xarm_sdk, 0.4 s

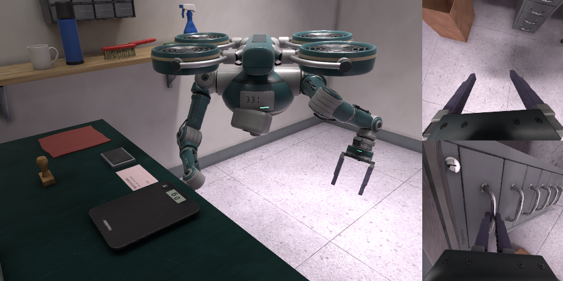R 527 -310 33, 64 -52 -57, -40 42 -82, 11. L 262 316 88, 41 -30 -86, -47 -88 9, 80. Camera 1268 18 715, -90 -15 -42, -15 99 -3
right.set_servo_cartesian([526.6, -310.3, 33.4, -125.0, 3.3, -131.6])
right.set_gripper_position(120)
left.set_servo_cartesian([262.4, 315.5, 88.5, 174.1, -30.0, -24.9])
left.set_gripper_position(850)

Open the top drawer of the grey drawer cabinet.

right.set_servo_cartesian([495.4, -279.4, 33.4, -125.2, 2.8, -131.2])
right.set_gripper_position(0)
left.set_servo_cartesian([261.3, 316.3, 88.5, 174.1, -30.0, -25.0])
